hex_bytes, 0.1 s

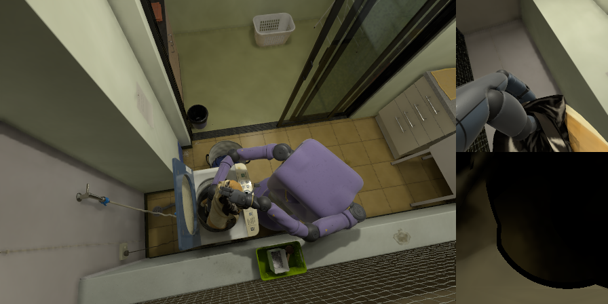R -84 1437 171, -17 97 17, -4 17 -99, 0, tips 16 31 106, 26 44 107, 7 44 107. L -13 1009 197, -80 50 32, 55 83 7, 2, tips 14 -26 106, 26 -43 108, 7 -43 108. Camera 2440, 1 93 36, 100 -1 0

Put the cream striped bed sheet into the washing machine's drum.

84181D92887484E811FFF800800800800800800800800800800800800800800800FFF800800800800800800800800800
